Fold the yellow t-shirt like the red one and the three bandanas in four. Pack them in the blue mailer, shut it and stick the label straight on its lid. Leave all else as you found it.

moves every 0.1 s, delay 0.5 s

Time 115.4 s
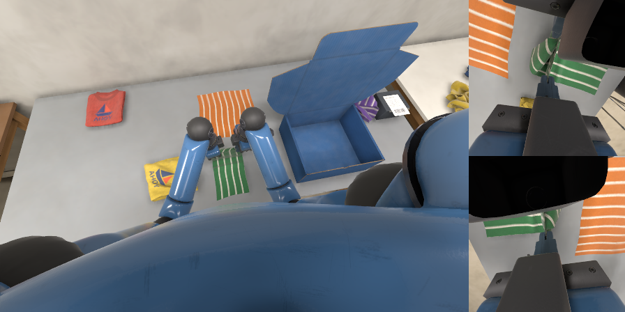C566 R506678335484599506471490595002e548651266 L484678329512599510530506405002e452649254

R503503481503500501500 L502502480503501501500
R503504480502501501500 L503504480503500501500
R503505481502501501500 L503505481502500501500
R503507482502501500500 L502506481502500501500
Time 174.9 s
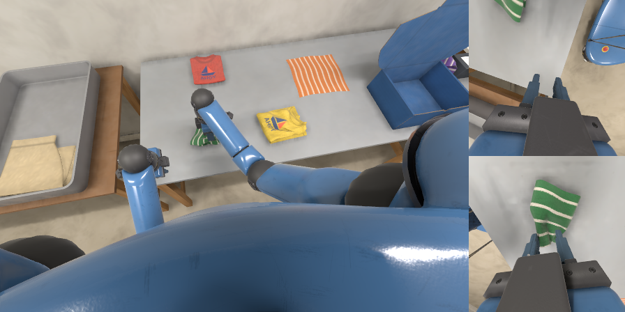C566 R475685356500600500481500598035e524639294 L435670313495596526520527406031e448650228

R521492503501500503500
R519493503501500502500
R515495502500500502500
R510496501
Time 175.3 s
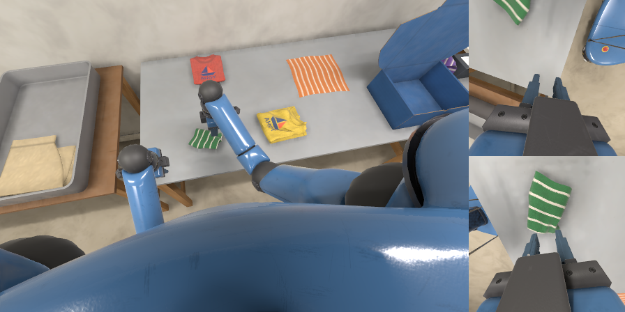C566 R481675357493600502480497598035e528641293 L435670313495596526520527406031e448650228

R505498501
hold
R500500500
hold
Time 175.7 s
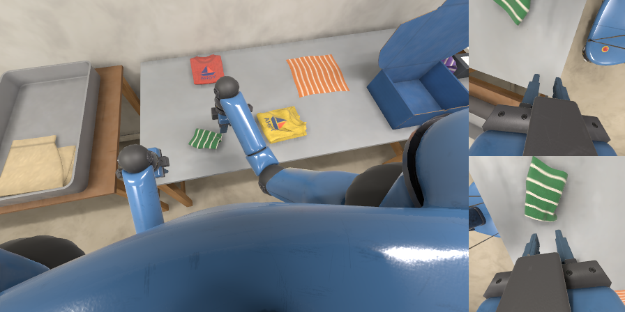C566 R490672358488599503481494598035e533643292 L434670313495596526520527406031e448650228

hold
R499501501
R498503502
R495506504500500498500
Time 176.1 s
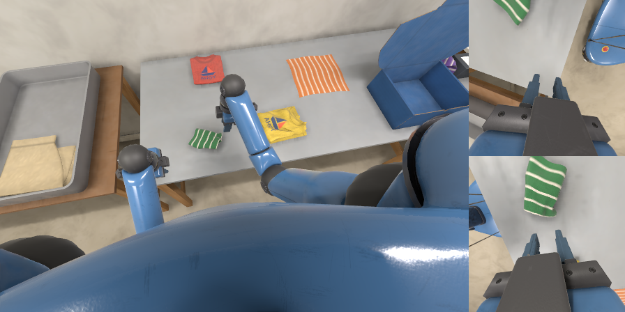C566 R492671359487599503481494598035e535643292 L434670313495596526520527406031e448650228

R493509506500500497500
R492511507499500497500
R491513508499500496500
R491514507499500495500
R492515506499500495500
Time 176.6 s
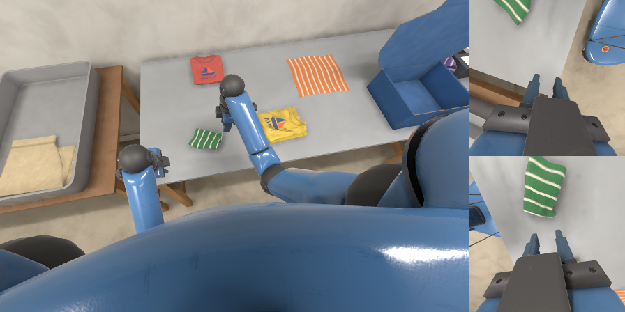C566 R492671359487599503481494598035e534643292 L434670313495596526520527406031e447650228

R494516505499500496500
R495517503499499496500
R496518502
R497518501
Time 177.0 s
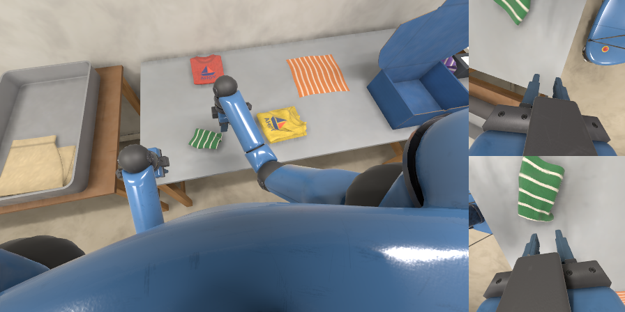C566 R489676362492600502481497598035e531641295 L435670313495596526520527406031e448650228

R498519500
R498519500
R498517500
R498514500
